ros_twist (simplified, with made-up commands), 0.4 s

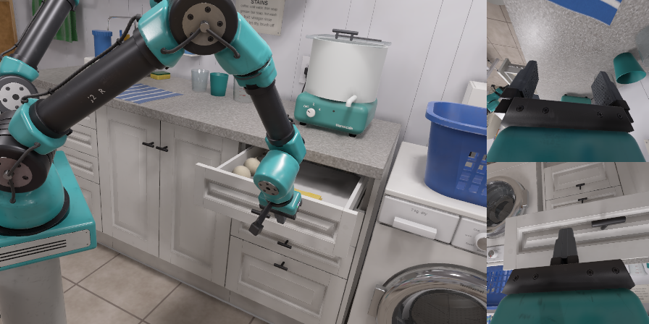R 585 -401 830, 47 28 -83, -51 86 0, 0. L 627 508 1122, 12 -21 -97, 86 51 -1, 92. Camera 11 -1024 1325, 52 76 -39, 84 -53 10

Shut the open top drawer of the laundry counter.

right_twist: {linear: {x: 0.071, y: 0.042, z: -0.058}, angular: {x: 0.03, y: -0.04, z: 0.01}}
right_gripper: {position: 0.000}
left_twist: {linear: {x: 0.000, y: 0.000, z: 0.000}, angular: {x: 0.00, y: 0.00, z: 0.00}}
left_gripper: {position: 0.092}
